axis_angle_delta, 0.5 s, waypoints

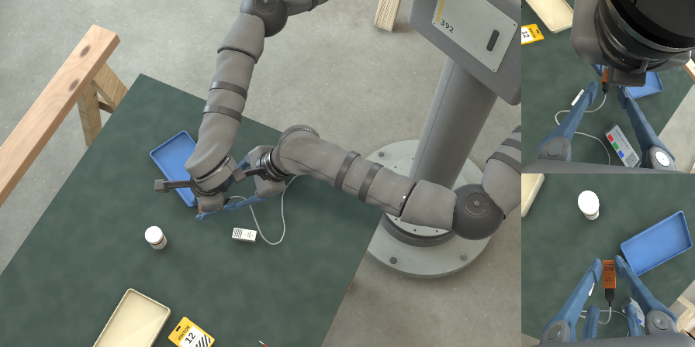R 724 -168 913, 15 -19 -97, -39 -91 12, 24. L 664 -132 956, 51 -40 -76, -44 -88 16, 42. Camera 886 388 2211, -22 -37 -90, -76 65 -8

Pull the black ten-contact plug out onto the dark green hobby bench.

right position: 0.0 0.0 0.0; gripper: 0.0
left position: 1.4 -0.6 -1.9; rotation: -0.60 -0.10 -0.79 2.1
